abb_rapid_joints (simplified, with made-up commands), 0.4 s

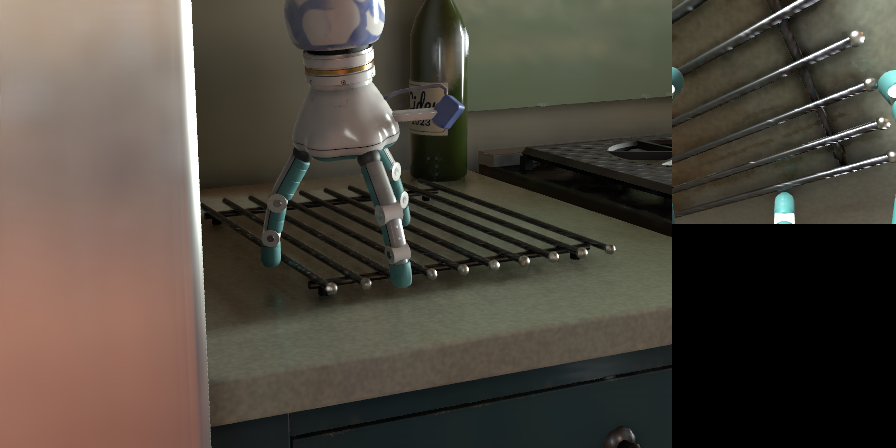R joints -44 15 26 7 25 -29 -106, 823 -202 33, 4 -14 -99, -28 95 -14, 142, tips 0 -82 147, 67 40 148, -66 39 148. Torso joints 858. Camera 102 452 283, 73 -64 -23, -66 -75 -2
MoveAbsJ [-43.7,15.4,26.1,7.2,25.2,-28.8,-106.3], v10, fine, tool0;
g_MoveTo 141.9;
Set_thumb [0.0,-81.9,146.7];
Set_index [66.9,40.3,147.9];
Set_middle [-66.4,38.9,148.3];
Set_torso [858.1];

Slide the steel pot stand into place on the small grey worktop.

MoveAbsJ [-46.2,13.9,29.5,10.2,32.2,-32.2,-102.3], v150, fine, tool0;
Set_thumb [0.0,-81.8,146.7];
Set_index [70.2,40.9,147.0];
Set_middle [-70.5,41.0,147.2];
